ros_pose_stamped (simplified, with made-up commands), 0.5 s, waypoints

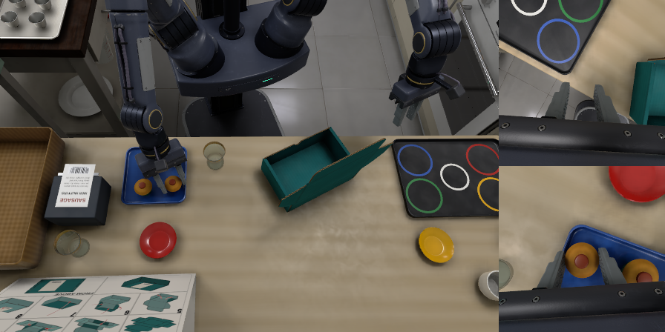R 475 -325 30, 40 7 -92, 16 -99 0, 45. L 531 290 153, 26 4 -97, 14 -99 0, 34. Base. Camera 834 -274 875, -37 17 -91, 32 94 5
right_pose: {position: {x: 0.4751, y: -0.3245, z: 0.0299}, orientation: {x: -0.976, y: -0.078, z: -0.205, w: 0.017}}
right_gripper: {position: 0.0450}
left_pose: {position: {x: 0.5305, y: 0.2898, z: 0.1531}, orientation: {x: -0.989, y: -0.067, z: -0.130, w: 0.011}}
left_gripper: {position: 0.0335}
base: {forward: 0.0000, left: 0.0000, turn_left: 0.000}

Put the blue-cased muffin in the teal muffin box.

right_pose: {position: {x: 0.4739, y: -0.3149, z: 0.0704}, orientation: {x: -0.975, y: -0.079, z: -0.209, w: 0.017}}
right_gripper: {position: 0.0419}
left_pose: {position: {x: 0.5305, y: 0.2897, z: 0.1531}, orientation: {x: -0.989, y: -0.067, z: -0.130, w: 0.010}}
base: {forward: -0.0002, left: 0.0000, turn_left: 0.000}
